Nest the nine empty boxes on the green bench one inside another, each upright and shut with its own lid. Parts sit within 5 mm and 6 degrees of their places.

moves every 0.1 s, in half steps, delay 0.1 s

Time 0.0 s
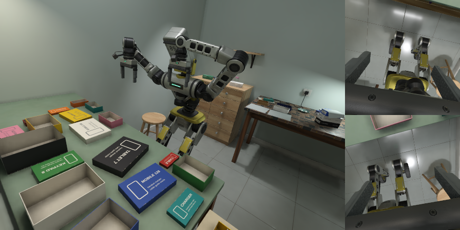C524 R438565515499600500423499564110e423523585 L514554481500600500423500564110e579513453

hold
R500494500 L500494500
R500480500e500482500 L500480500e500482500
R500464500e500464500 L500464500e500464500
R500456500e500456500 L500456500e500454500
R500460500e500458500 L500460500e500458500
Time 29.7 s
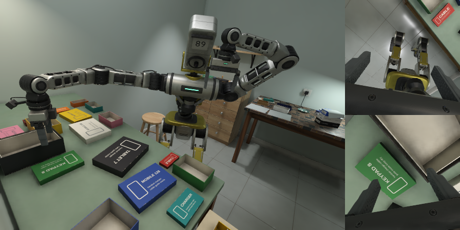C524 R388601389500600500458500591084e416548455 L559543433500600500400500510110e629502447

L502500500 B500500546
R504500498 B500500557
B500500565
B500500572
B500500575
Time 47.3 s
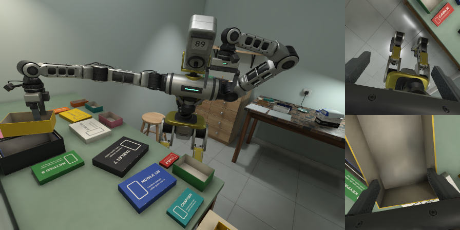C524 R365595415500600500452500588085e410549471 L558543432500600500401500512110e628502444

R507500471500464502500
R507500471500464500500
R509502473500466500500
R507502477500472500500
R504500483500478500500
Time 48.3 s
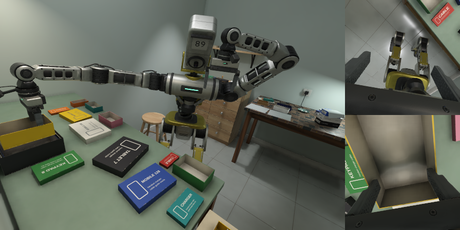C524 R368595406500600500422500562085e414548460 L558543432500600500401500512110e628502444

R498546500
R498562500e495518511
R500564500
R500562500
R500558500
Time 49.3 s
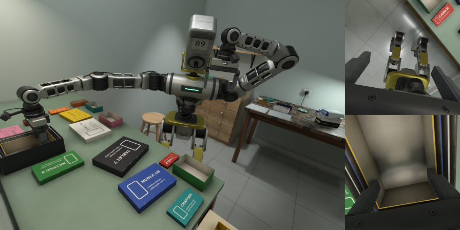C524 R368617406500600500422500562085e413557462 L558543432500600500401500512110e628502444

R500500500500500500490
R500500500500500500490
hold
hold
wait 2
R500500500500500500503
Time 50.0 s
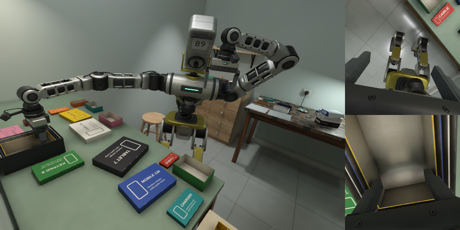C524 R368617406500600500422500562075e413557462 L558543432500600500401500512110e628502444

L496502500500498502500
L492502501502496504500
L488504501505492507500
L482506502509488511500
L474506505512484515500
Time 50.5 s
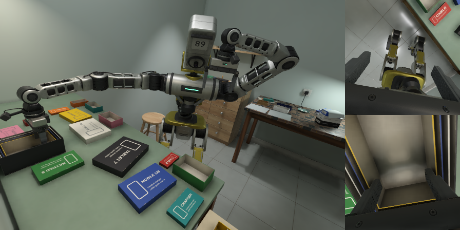C524 R368617406500600500422500562078e413557462 L555544433495600503400494506110e628503443

L468506504512480519500
L462506504514476520500
L458504505521472522500
L452502506525468525500
L448498504527464527500
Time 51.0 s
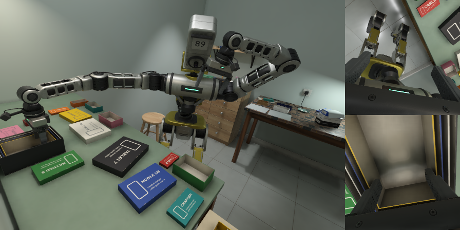C524 R368617406500600500422500562078e413557462 L545545434473595516405477480110e629506440

L444494503531458527500
L439490497538452528500
L437484491545448527500
L436480487552446528500
L435474479556442528500
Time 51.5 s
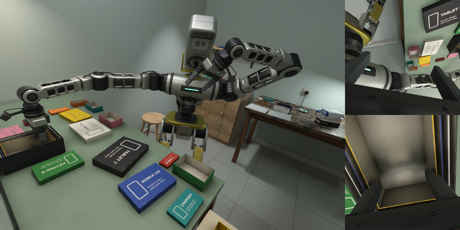C524 R368617406500600500422500562078e413557462 L528542433441575530432474432110e629510436

L438470469562440527500
L439468459569438524500e503528475
L442470452577438521500e499530472
L446474448581440519500e495526474
L450482448584444514500e491522475
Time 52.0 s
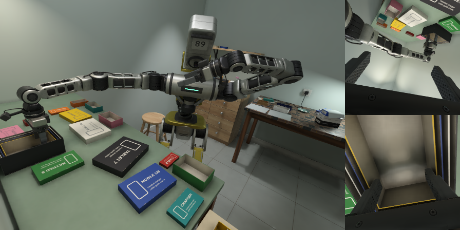C524 R368617406500600500422500562078e413557462 L512534422413541526483523404110e629516430

L452490451588448512500e485520474
L452496453592452509500e481518472
L452504455593456507500e474518471
L455510457595460507500e472520471
L457518457597460507500e470520471
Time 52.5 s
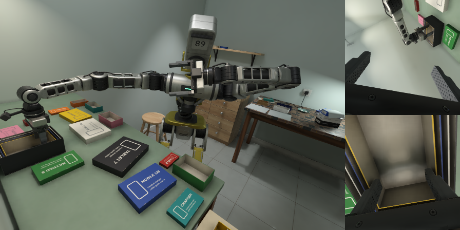C524 R368617406500600500422500562078e413557462 L499534410402519510512588455110e623521422

L458524455599460506500e468522471
L460532454602462508500
L464540454602462510500
L468548453604460510500
L473554455606458510500e467524478
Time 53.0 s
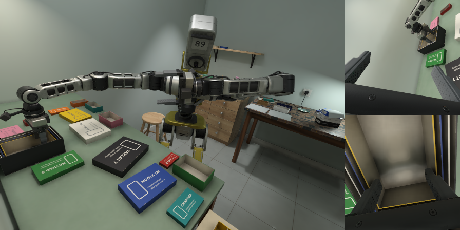C524 R368617406500600500422500562078e413557462 L489543397402513488505587550110e614529415

L477560454608456511500e465522480
L482566454615452515500e465526480
L491564455618450514500
L499552460610454513500
L502536470596460511500
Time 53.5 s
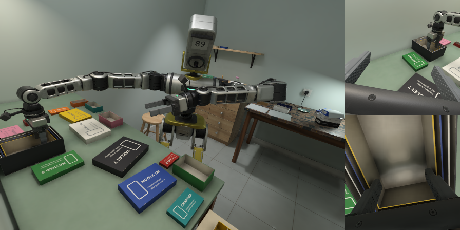C524 R368617406500600500422500562078e413556462 L485559386410528467465501594110e606534410

L503528477586464510500
L504524485580466511500
L503524494578468511500
L502524502578470509500
L501522506579470507500e488500497
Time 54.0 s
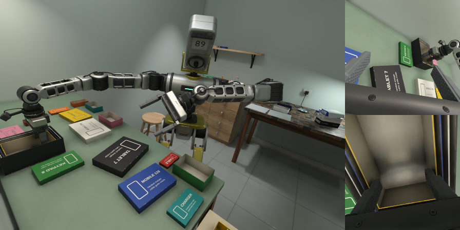C524 R368617406500600500422500562078e413557462 L486566382417545467445441559110e603534410

L507528507581464503500e488496499
L521540510582458492500e488502497
L537552510572456479500e492508497
L549552508555460471500e496510496
L555548508541464469500e500514496
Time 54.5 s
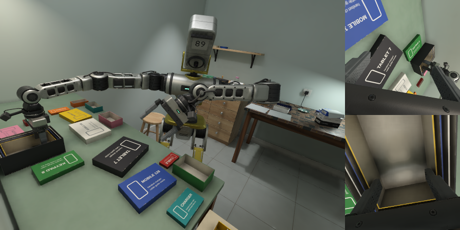C524 R368617406500600500422500562078e413557462 L493577385435573479429432481110e600536409

L557540507532468468500e500514496
L559536509529470468500e498512496
L558528511525472469500e498506498
L558524511523472471500e498506498
L554520514521474471500e494510497
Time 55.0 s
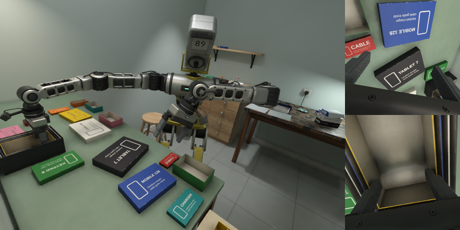C524 R368617406500600500422500562078e413557462 L507586387461591485424459449110e600538408

L552514512517476474500e496512496
L546510513515480476500e498508498
L544508513514482478500e498506498
L540506513512482479500e498506498
L536502512510484481500e498506498
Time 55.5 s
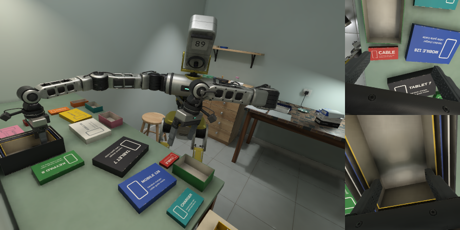C524 R368617406500600500422500562078e413556462 L521589390487599495432487428110e599541408

L529500509508488485500e496504498
L525500507507490487500e496504498
L521500506505492489500e496504498
L515500506503494492500e500500500
L511500505503496494500e498498500
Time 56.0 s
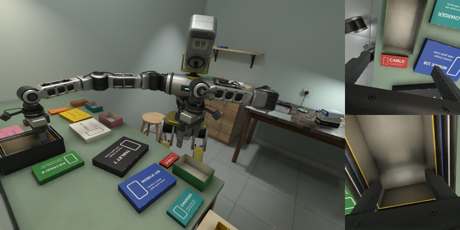C524 R368617406500600500422500562078e413557462 L527589392498600499438498422110e599542407

L506500501502498496500e500502500
L502500500
hold
hold
R500496500
R500482500
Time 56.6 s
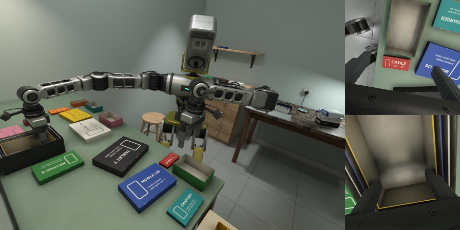C524 R368617406500600500422500562078e413556462 L528589393500600500439500421110e598542407

R500464500500498500500
R506438501
R518424502500494500500
R543440505500486500500
R570470510500478500500
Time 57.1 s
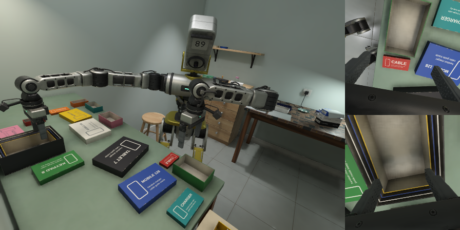C524 R370603406500600500419500559078e411551467 L528589393500600500439500421110e598542407

R588484514500474500500e479492565
R598486515500472498500
R602488514500468498500
R602488512502468498500
R604488512502468498500
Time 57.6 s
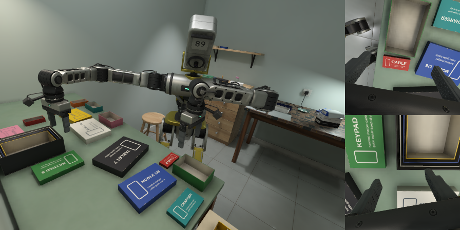C524 R392599409499600499408500539078e408551479 L528589393500600500439500421110e598542407

R604488514500468498500
R604488514500468500500
R604486514502468500500
R604486512502468498500
R604488512502470498500
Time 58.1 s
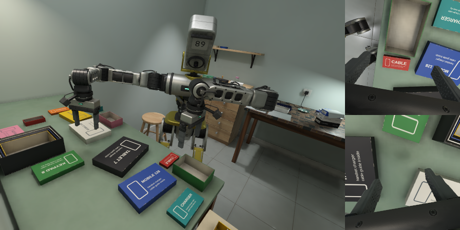C524 R422595412499600500400499508078e407551482 L528589393500600500439500421110e598542407

R604488514500470498500e506482479
R602488514500468498500
R590488512500472498500
R571492508502478498500
R543494505502486500500
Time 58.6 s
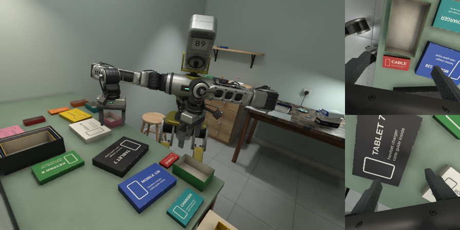C524 R448592415499600499402499481078e409547474 L528589393500600500439500421110e598542407

R519498504
hold
R500500500500500498500
R498500498 L500500500500500500460
L502516500500500500460
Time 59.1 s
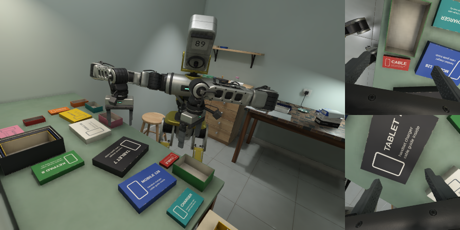C524 R452591416500600500403500477078e409547473 L528589393500600500439500421110e598542407

L506540497500500500460
L509570495500500500486
L513590494
L511588495
L506572497
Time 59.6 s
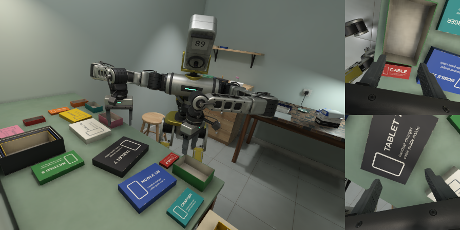C524 R452591416500600500403500477078e409547473 L530605392500600500439500421058e601551406

L502544500
L500518500
hold
hold
L500514498
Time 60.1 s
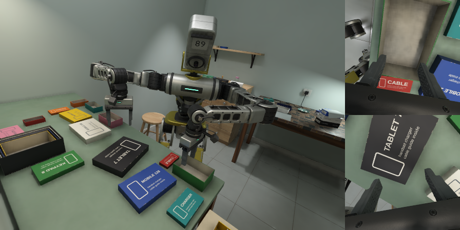C524 R452591416500600500403500477078e409547473 L531613391500600500438500421058e601554406

L500530498500498500500
L500536500e498510498
L500532500
L500518500
L500508500500500500517
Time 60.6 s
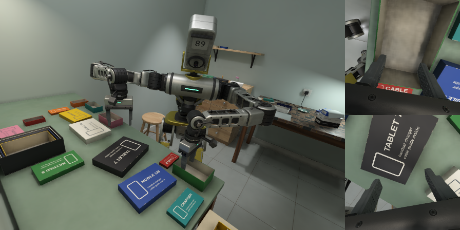C524 R452591416500600500403500477078e409547473 L531620391500600500439500421058e601557406

L500500500
hold
hold
L500498500
L500492500
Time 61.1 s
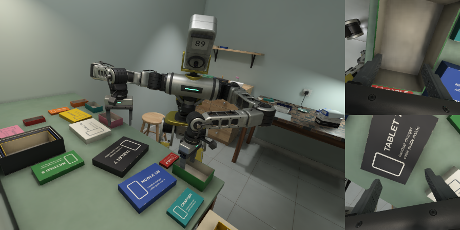C524 R452591416500600500403500477078e409547473 L531620391500600500439500421071e601557406

L500480500
L500452500
L500426500
L504408500
L516406496500502500500
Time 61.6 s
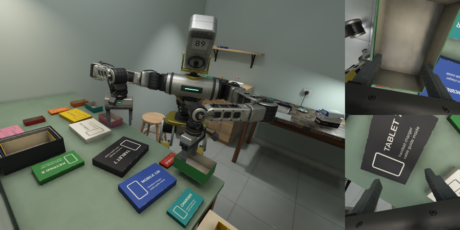C524 R452591416500600500403500477078e409547473 L531606391500600500439500421071e602551406

L545426485500504500500
L576452475500506500500e560476517
R502500500 L595474471500506500500e575484523
L599488468500506500500
L599494468500506500500
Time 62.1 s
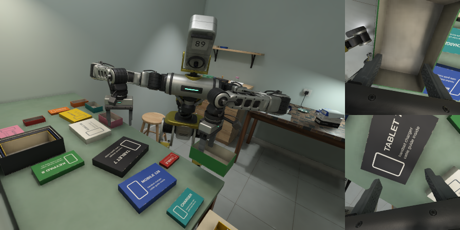C524 R452591416500600500403500477078e409547473 L548593386500600499436499423071e613545410

L599494468502506498500
L601492468500506498500
L601492466500506500500
L601494468500506500500
L599494468500506498500e544498533
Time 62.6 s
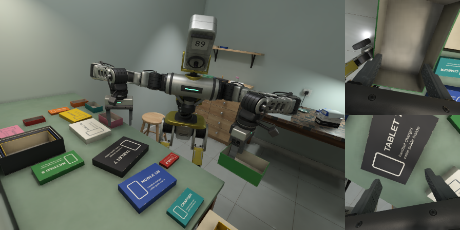C524 R452591416500600500403500477078e409547473 L577592376499600500431500428071e634548420

L599492468500506498500
L599492468500506500500
L599492468500508500500
L599492466500508498500
L599492466500506498500
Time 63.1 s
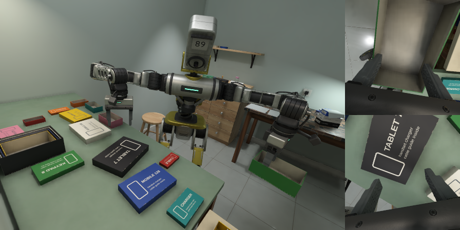C524 R452591416500600500403500477078e409547473 L604589367500600500426500432071e642548426

L601494468500506498500
L601494468498506500500e509492511
L597492468498506500500
L581492472500506498500
L558496481
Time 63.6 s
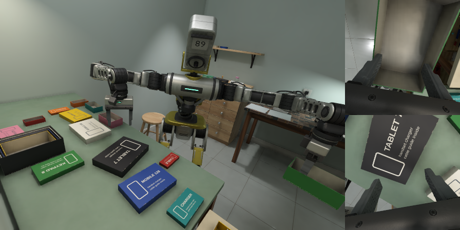C524 R452591416500600500403500477078e409547473 L629588358500600500423500436071e643547428

L531498490500502498500
hold
L500500498
hold
hold
